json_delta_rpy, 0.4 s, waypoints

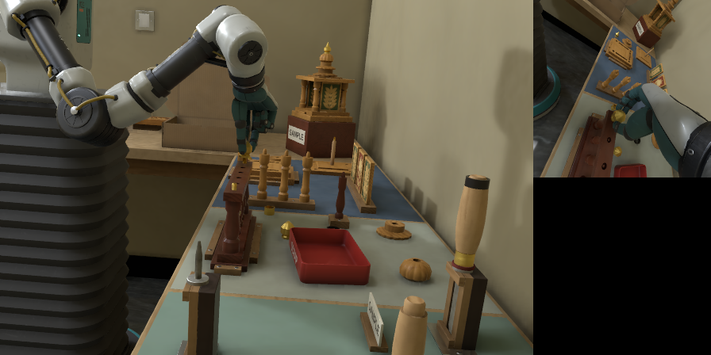R 499 -251 945, 0 0 -100, 21 98 0, 21, tips 15 30 124, 24 65 125, 6 65 125, -10 43 56, -22 42 51. Base. Camera 568 -1233 1117, -2 97 -23, 100 4 7

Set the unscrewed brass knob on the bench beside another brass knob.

{"arm": {"position": {"x": 36.0, "y": 2.2, "z": -6.1}, "rotation": {"roll": 0.1, "pitch": -0.1, "yaw": -3.3}, "grip": 0.05, "thumb": {"thumb_x": 1.0, "thumb_y": 12.1, "thumb_z": -4.0}, "index": {"index_x": -1.0, "index_y": -5.2, "index_z": -1.3}, "middle": {"middle_x": 0.0, "middle_y": -6.0, "middle_z": -3.0}, "ring": {"ring_x": -0.1, "ring_y": 0.2, "ring_z": -0.1}, "little": {"little_x": 0.4, "little_y": 0.0, "little_z": -0.1}}}
